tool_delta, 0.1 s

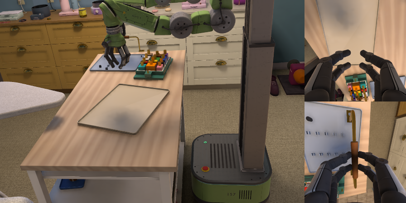R -257 624 1947, 2 98 18, 13 -18 98, 10, tips 18 -14 146, 18 12 146, -18 12 145, -18 -14 146. L -209 562 1361, 0 100 0, -89 0 46, 22, tips 18 19 146, 18 -19 146, -18 -19 146, -18 19 147. Base. Camera 768, -5 49 87, 100 9 0

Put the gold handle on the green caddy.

R470478480500503480490t500525487i500465478m500465479r500535479 L500499500500500500501t500500500i500500500m500500500r500499500 B500500500
